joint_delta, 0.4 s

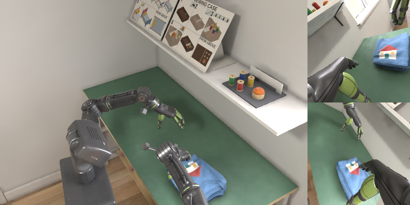R joints 111 24 -86 116 82 -69 55, 388 50 214, 2 1 -100, 72 69 2, 96, tips 15 -13 123, 21 104 125, 4 106 125, -12 107 122, -28 102 103. L joints 76 79 -57 109 94 -65 -1, 473 330 192, 12 -7 -99, -85 50 -14, 96, tips 15 12 123, 21 -106 124, 4 -106 126, -12 -107 121, -28 -105 102. Torso joints 302. Base. Camera 51 -816 1239, 23 77 -59, 94 -33 -6

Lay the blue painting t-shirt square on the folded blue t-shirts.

R522614491569497475539500t500500500i500502500m500500500r500500500l499502499 L516520507539466471590500t500500500i500500500m500501500r500500500l501500500 T498 B500500500
